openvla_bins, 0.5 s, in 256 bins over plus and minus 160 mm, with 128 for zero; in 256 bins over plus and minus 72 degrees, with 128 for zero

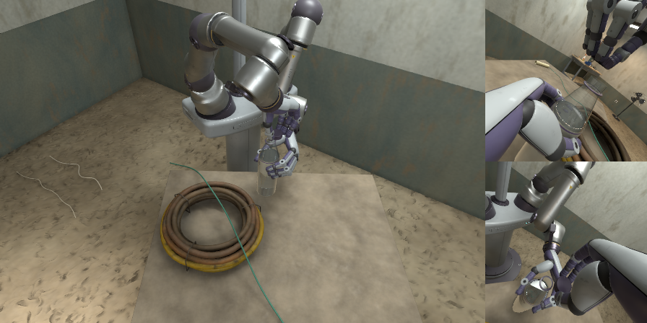R 91 -80 915, 0 71 70, 66 -53 53, 25, tips 17 31 136, 24 73 138, 6 73 138, -13 68 134. L 69 9 1013, -77 62 -16, -57 -57 59, 43, tips 17 -18 136, 25 -76 137, 5 -79 138, -15 -82 133. Camera 842, 0 -72 -70

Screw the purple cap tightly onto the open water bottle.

120 123 139 128 128 128 25 128 128 128 128 128 128 128 128 128 128 128 128 128 129 128 128 128 128 68 128 128 128 128 128 128 128 128 128 128 128 128
